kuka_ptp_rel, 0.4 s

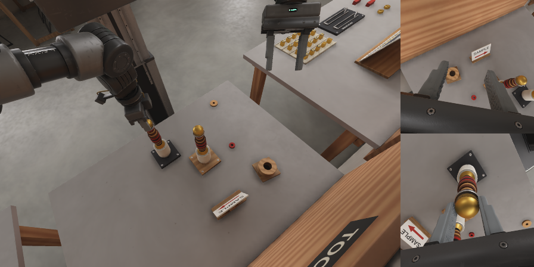R joints 83 13 -114 121 -71 -19 128, 359 -110 252, 0 0 -100, -93 36 0, 33. L joints 102 53 -116 117 -29 -15 -76, 580 221 435, 53 -47 -71, -67 -74 0, 55. Torso joints 927. Base. Camera 788 -123 756, -48 22 -85, 57 81 -11

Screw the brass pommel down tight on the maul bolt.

R: PTP_REL {A1 -0.71, A2 0.25, A3 0.86, A4 -0.08, A5 -1.07, A6 -0.18, A7 25.23}
R: GRIP(44.4)
L: PTP_REL {A1 -0.07, A2 0.02, A3 -0.02, A4 0.01, A5 0.07, A6 -0.05, A7 -0.07}
